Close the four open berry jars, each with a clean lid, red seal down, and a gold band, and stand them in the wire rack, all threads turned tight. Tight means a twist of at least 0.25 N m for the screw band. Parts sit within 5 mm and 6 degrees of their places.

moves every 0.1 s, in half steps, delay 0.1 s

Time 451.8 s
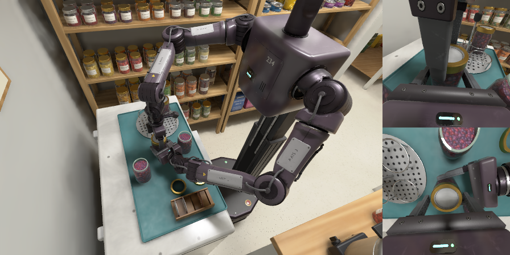C550 R472693384500600500542500409084e489600452 L471703387441534573578500563075e573642307

R504496503500492500500
R502496502500456500500
R502498500500416500500e497478492
R504498501500398500500
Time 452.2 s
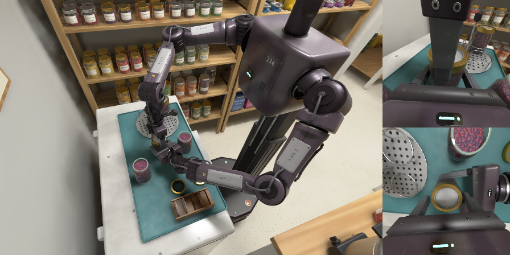C550 R472693384500600500562500421084e488599452 L471703387441534573578500563075e573642307

R504498503500396500500
R502498502500396500500e498474486
R502498502500396500500
R504496503500396500500
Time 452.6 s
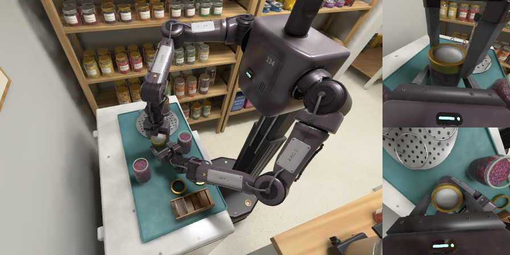C550 R472692384500600500599500490084e488594450 L471703387441534573578500563075e573642307

R504498501500396500500
R502498500500396500500e501472480
R502498502500396500500
R502498502500396502500
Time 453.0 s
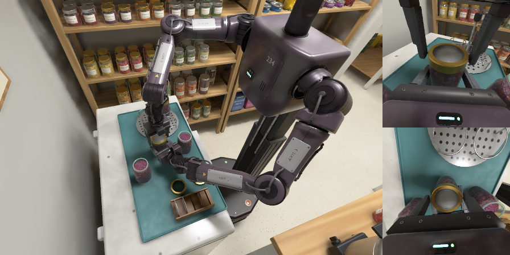C550 R472692385500600501577499564084e487588448 L471703387441534573578500563075e573641308

R504498503500396500500
R504498503500396500500e502470482
R502498500498394500500
R502496502500396500500
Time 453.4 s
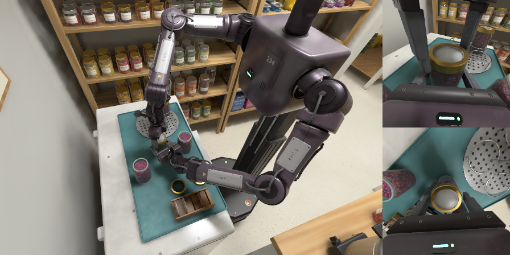C550 R472692385500600500507500600084e488581445 L471703387441534573578500563075e573641308

R504496503500396500500e501496494
R504498503500396500500e501506496
R501500504500404500481e501504496
R504498501500440500500
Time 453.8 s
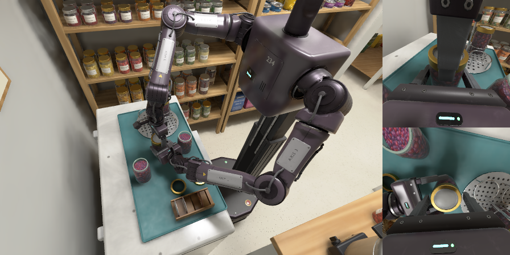C550 R472692385500600500434500575084e488579444 L471703387441534573578500563075e573641308

R502496500500480500500
R502498502
hold
hold
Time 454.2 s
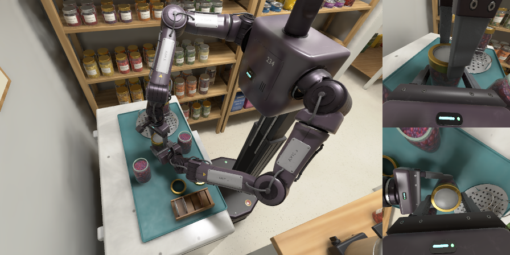C550 R472692385500600500422500562074e488578443 L471703387441534573578500563075e573642307

R502500502500506500500
R502500502500544500500
R502500502500582500500
R502500502500598500500
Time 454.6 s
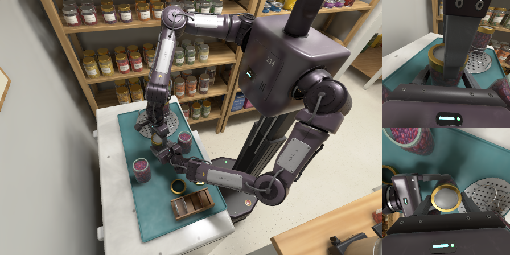C550 R472692385500600500438500578074e488579444 L471703387441534573578500562075e573642307

R502500502500602502500
R502500502500602502500
R502500502500602500500e501526508
R502500500500602500500
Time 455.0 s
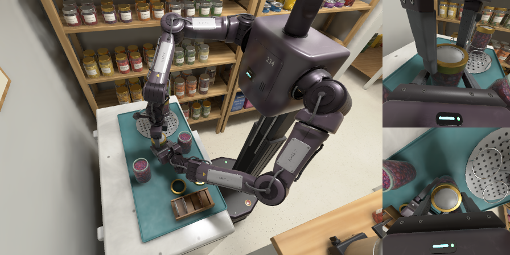C550 R472692385500600500510500599074e487586448 L471703387441534573578500562075e573642307

R502498500500602500500
R502498500500602500500
R502498500500602500500
R502498500500602502500e502520500
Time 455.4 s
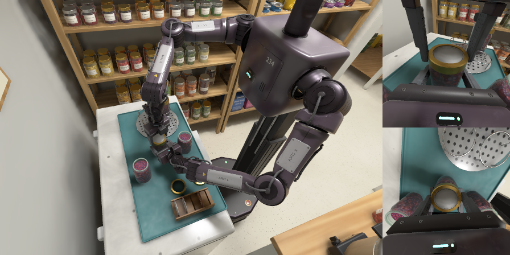C550 R472692385501600500578499563074e488592450 L471703387441534573578500562075e573642307

R502498500500602502500
R502498500500602500500
R502498502500598500500
R504498501500580500500e502510498
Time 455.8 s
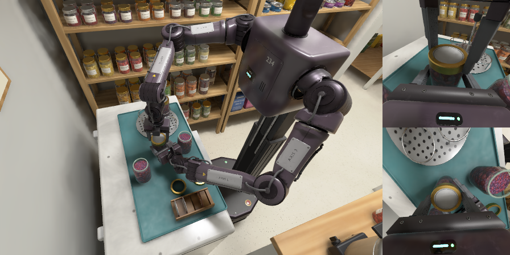C550 R472693385501600500600500490074e488597452 L470703387441534573578500562075e573642307

R504498501500560502500e499492494
R502498500500548500500 L502498500500500500500
R502498502500546500500
R502498502500542500500
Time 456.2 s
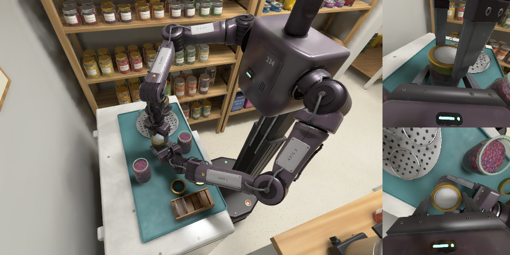C550 R472693385500600500586500449074e488598452 L471703387443534575579500561075e572641307

R502498502500534500500
R502498500500522500500
R502498500500512500500
hold
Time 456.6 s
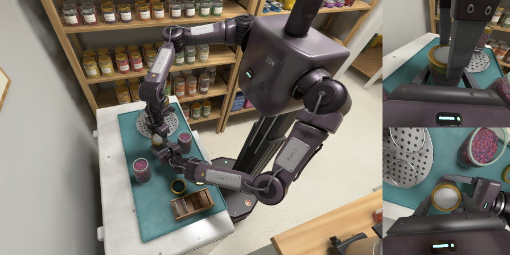C550 R472693385500600500576500435074e488600452 L471703387443534575580500560075e572641307

hold
L500498498500494500513
hold
hold
hold
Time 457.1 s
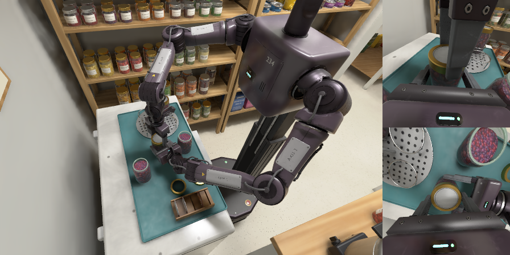C550 R472693385500600500575500434073e488600452 L471703387443534575579500561077e572641307

hold
L504498503
R504488503e497482494 L509494495
R502470502e495466495 L521486481
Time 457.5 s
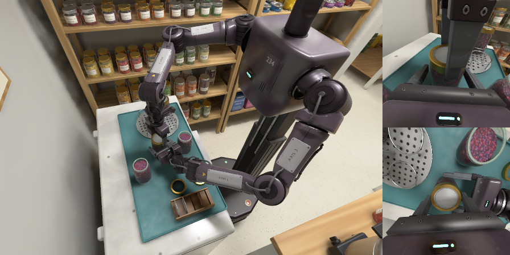C550 R472693385500600500574500433073e488600452 L471703387441534574578500562088e573642307

R491448507500490502500e494446501 L532478460503496494500
R477428519500476502500e493422507 L542472443508486485500
R457420537500462500500e500416516 L543476437518470470497
R439424552500450500500e503434525 L536488440530454454500
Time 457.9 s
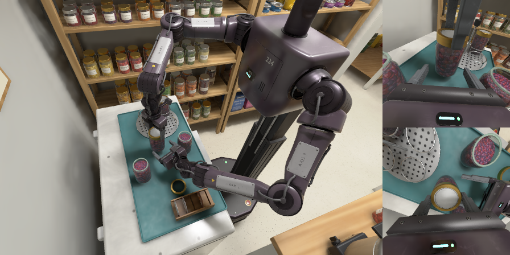C550 R468681388500600500582500443073e487588454 L477698376439536570572490568088e581639300

R430440567500442502500e504456529 L526494445540442445500
R431460580500442502500e506468533 L521496446546436444500
R441478593500440502500e508474543 L519496446548434446500
R460490606500438502500e512482558 L523498447549432450500
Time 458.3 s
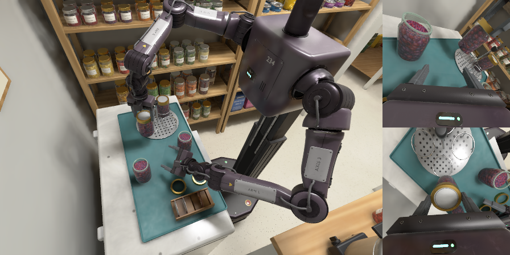C550 R453671403501600500598499483073e488576462 L483697364428545552524445580085e596639296

R475492614502440500500e516484563 L526496445552430455500
R487494615502440500500e520486563 L528498445554428459500
R491498610502440502500e522490559 L525498447553428463496
R493506598500442500500e523504558 L523496447555428467500
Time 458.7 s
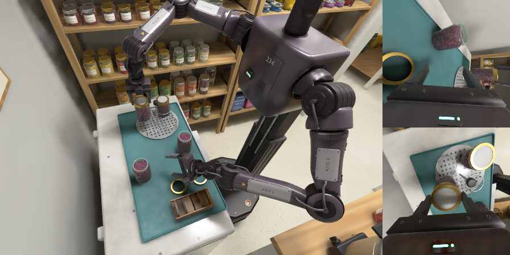C550 R447671428500600500596500529073e492573477 L488697351422554531463420547085e609640297

R494514574500452500500e515516540 L524496445557424469495
R499520538502468500500 L526498445556424473500
R503514510502482500500 L526498445558424477500
L528498445557422481500
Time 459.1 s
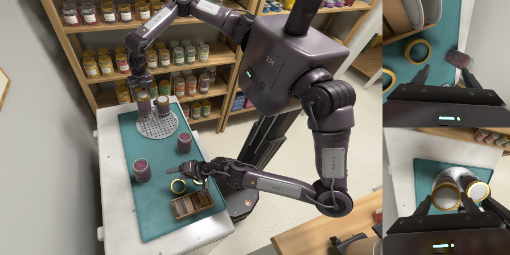C550 R446675442500600501582500557073e496575487 L493696340423563511436425482080e617642300

L530498445554420485500
L529496447554418487500
L527496449554418491496
L527496451553418493500
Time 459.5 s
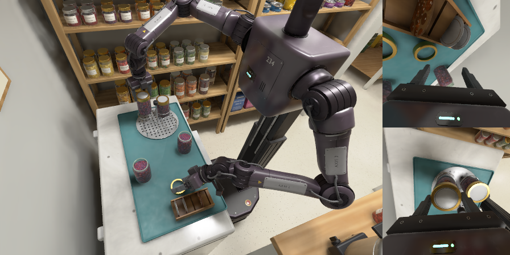C550 R446676441500600501581500558073e496575487 L499695327429570494461453421080e625645308

R502494500 L526498455547426496500
L521498464534444499500
L516498474524456499500
L515498476522458501500
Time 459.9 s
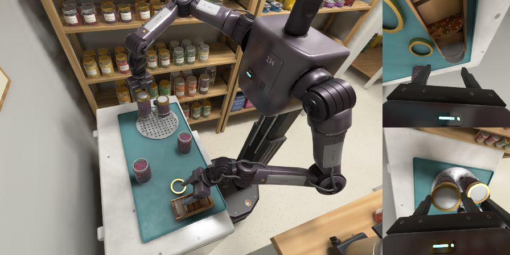C550 R446676442500600501581500558073e496575487 L503695319437576483506483402076e629651321

L515498476522460501500
L513498480520466501500
L510498485514474502500
L507498493
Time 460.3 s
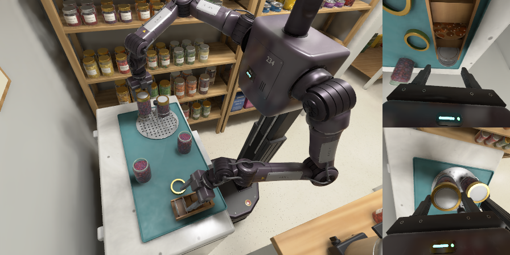C550 R446676442500600501581500558073e496575487 L506695314442579478534499406076e629654330

hold
hold
hold
hold
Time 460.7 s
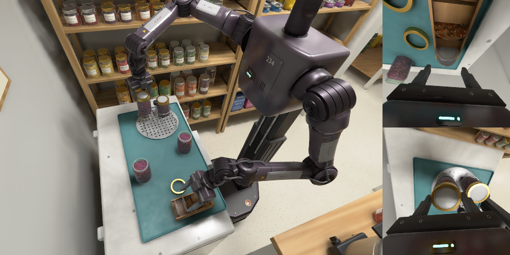C550 R446676442500600501581500558073e496575487 L506695314443579478536500407076e629654331

L502498498
R504492497 L503498496
hold
L504500499
hold
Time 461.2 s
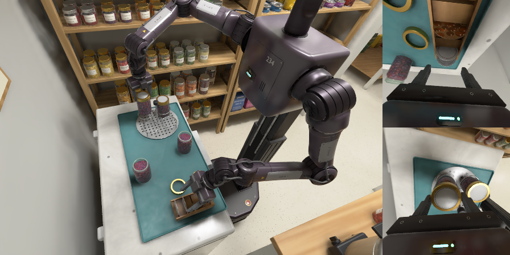C550 R446676441500600501581500558073e496575487 L506695313443579478536500407076e629654331

hold
R504514501 L498512498
R504534501 L495524495
R504546501498498500500 L495534495
R502548498e491536489 L494538497
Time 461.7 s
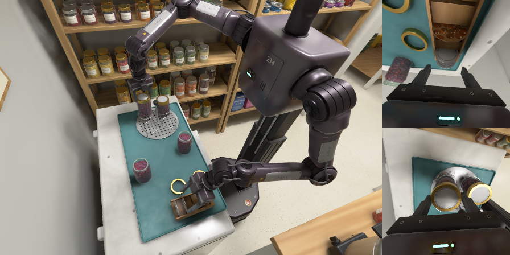C550 R446680442500600501581500558073e495577486 L505698313443579478536500407076e628654330

R504538499500500500500e493532491 L498536498
R504522499 L500530498
R504506499 L502522498
R504500499 L504514499
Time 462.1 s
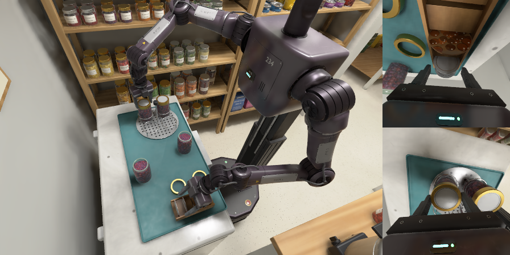C550 R446690441500600500581500559073e494583485 L504706313443579478536500407076e626655330

R504498499 L504510499
L502506498
L502502500
hold
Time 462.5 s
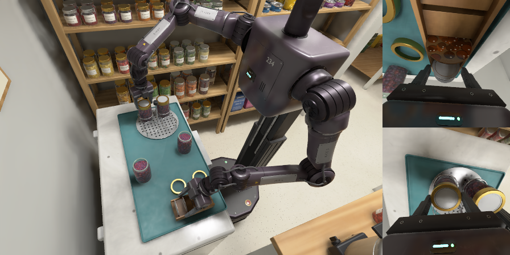C550 R446691441500600500581500559073e494583485 L504709312443579478536500407076e626655330

hold
R504500499500500500513 L502500500500500500484
hold
hold
hold
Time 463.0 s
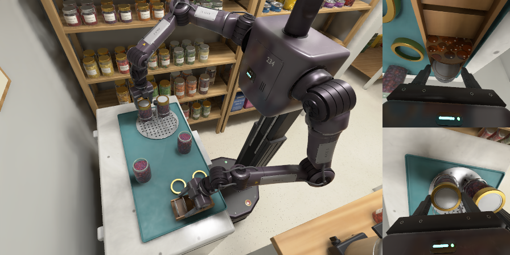C550 R446691441500600500581500559073e494583484 L504709313443579478536500407076e626655330

hold
R502500500
R502496500 L502496498
R502484500 L502476498
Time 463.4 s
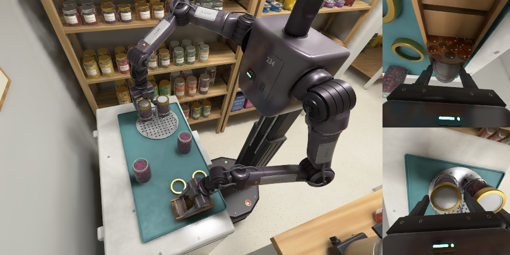C550 R446691441500600500581500559086e494584485 L504709313443579478536500407066e626655330

R502468500 L502450498
R504446501 L502440500
R504432501 L502444500
R502440498 L504466501
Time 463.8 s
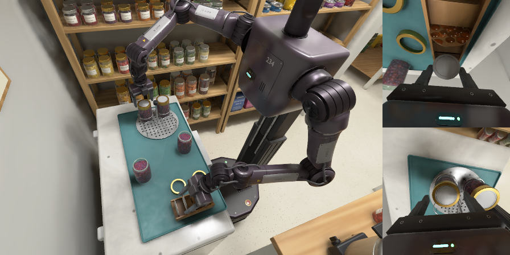C550 R446684441500600500581500559086e495581487 L504700312443579478536500407066e626655330

R502460498 L502488498
R502480500
hold
hold
